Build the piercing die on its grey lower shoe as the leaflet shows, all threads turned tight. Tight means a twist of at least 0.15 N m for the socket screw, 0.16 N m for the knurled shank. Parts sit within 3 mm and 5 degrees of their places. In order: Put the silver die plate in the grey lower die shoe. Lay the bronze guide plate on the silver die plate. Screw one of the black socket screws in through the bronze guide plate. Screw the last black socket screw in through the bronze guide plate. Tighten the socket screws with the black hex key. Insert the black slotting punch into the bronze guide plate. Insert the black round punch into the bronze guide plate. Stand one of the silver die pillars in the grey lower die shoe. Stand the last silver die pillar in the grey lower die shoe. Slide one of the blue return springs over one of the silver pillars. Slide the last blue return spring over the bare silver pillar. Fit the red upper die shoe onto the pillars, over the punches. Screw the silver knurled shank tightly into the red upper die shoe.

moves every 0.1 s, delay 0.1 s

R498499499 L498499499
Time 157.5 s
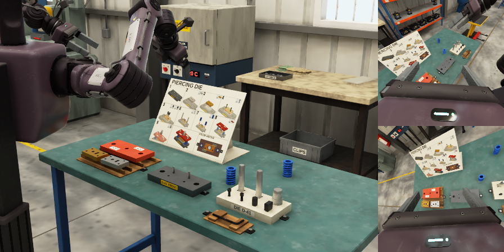C518 R489574635511571569572542445110e465562523 L419563655585552497492508401110e301555693

R498497499 L498497499
R499492499e501492501 L498492499e500493500
R499485499e501484500 L499485499e500486500
R498478499e501479501 L499479499e501481500
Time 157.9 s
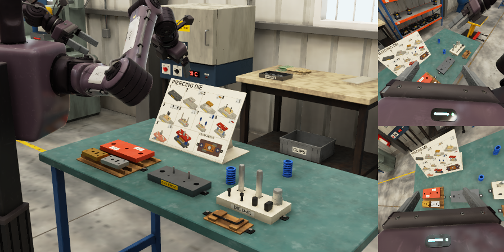C518 R489571635511571569572542445110e465561523 L418560655585552497492508401110e301553693

R498475499e502478502 L498476499e501479500
R498477499e502479501 L498477499e500480500
R498480500e501480501 L498480499e500481500
R498481500e501481501 L498481499e500482500
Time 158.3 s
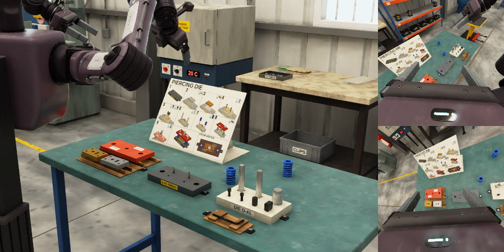C518 R489561635511571569572542445110e465552524 L418550655585552497492508401110e301544693

R499482499e501482500 L498482499e500483500
R499481499e501482500 L499482499e500483501
R498481499e501482500 L499481499e500482500
R498482499e501482500 L498482499e500483500
